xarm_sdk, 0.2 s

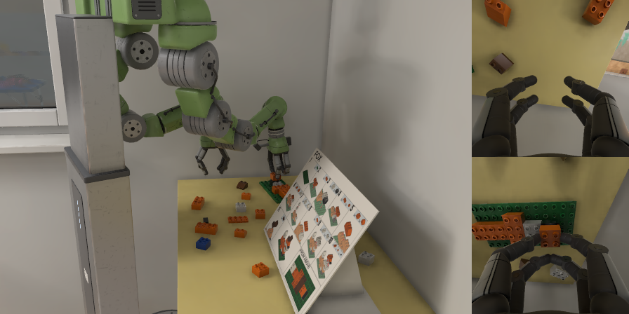R 570 80 56, 13 -3 -99, 25 97 0, 25, tips 18 -20 146, 18 21 146, -18 5 141, -18 -5 141. L 342 194 74, 0 0 -100, -97 25 1, 42, tips 19 29 147, 18 -29 147, -18 -29 147, -18 28 146. Base. Camera -354 -1172 654, 48 82 -33, 87 -50 1
right.set_servo_cartesian([569.7, 79.5, 56.0, 179.9, 7.7, 165.6])
right.set_gripper_position(166)
right.move_thumb(18.4, -19.9, 145.6)
right.move_index(18.4, 20.7, 145.8)
right.move_middle(-18.4, 4.9, 140.7)
right.move_ring(-18.4, -4.9, 140.7)
left.set_servo_cartesian([342.5, 193.8, 74.1, 179.7, 0.1, -104.4])
left.set_gripper_position(283)
left.move_thumb(18.5, 28.8, 146.6)
left.move_index(18.4, -29.2, 146.6)
left.move_middle(-18.4, -28.5, 146.7)
left.move_ring(-18.4, 28.4, 146.3)
base.move(0.0, 0.0, 0.0)

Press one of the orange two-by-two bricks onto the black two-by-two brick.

right.set_servo_cartesian([569.1, 79.7, 53.0, 179.9, 7.7, 165.6])
right.set_gripper_position(65)
right.move_thumb(18.4, 10.6, 129.8)
right.move_index(18.4, -22.3, 120.9)
right.move_middle(-18.4, -19.8, 125.1)
right.move_ring(-18.4, 19.8, 125.1)
left.set_servo_cartesian([342.3, 193.7, 74.2, 179.7, 0.1, -104.4])
left.set_gripper_position(281)
left.move_thumb(18.5, 29.4, 146.6)
left.move_index(18.4, -28.6, 146.6)
left.move_middle(-18.4, -28.8, 146.8)
left.move_ring(-18.4, 28.0, 146.4)
base.move(0.0, -0.2, 0.0)
